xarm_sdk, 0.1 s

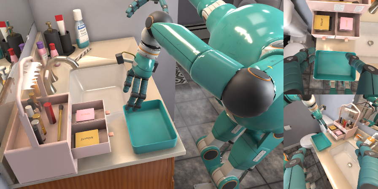R 372 -160 313, 49 73 -49, 85 -51 9, 126, tips 0 -75 146, 12 74 147, -12 74 147. L 505 159 181, 42 1 -91, 1 -100 -1, 77, tips 0 48 145, 12 -47 147, -12 -47 146. Camera 573 783 642, -14 -80 -59, -98 20 -5
right.set_servo_cartesian([371.6, -159.8, 312.6, 169.7, -60.4, 68.1])
right.set_gripper_position(850)
right.move_thumb(0.0, -74.9, 145.6)
right.move_index(11.5, 73.6, 146.7)
right.move_middle(-11.5, 73.6, 146.7)
left.set_servo_cartesian([505.4, 159.5, 180.6, -179.4, -24.6, 0.6])
left.set_gripper_position(521)
left.move_thumb(0.0, 47.6, 145.2)
left.move_index(11.5, -46.6, 146.6)
left.move_middle(-11.5, -46.9, 146.4)

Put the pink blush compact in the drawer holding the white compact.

right.set_servo_cartesian([371.4, -159.9, 312.7, 169.6, -60.4, 68.1])
left.set_servo_cartesian([486.9, 168.1, 189.4, -180.6, -24.4, 0.7])
left.set_gripper_position(577)
left.move_thumb(0.0, 52.5, 145.2)
left.move_index(11.5, -51.7, 146.6)
left.move_middle(-11.5, -51.6, 146.4)
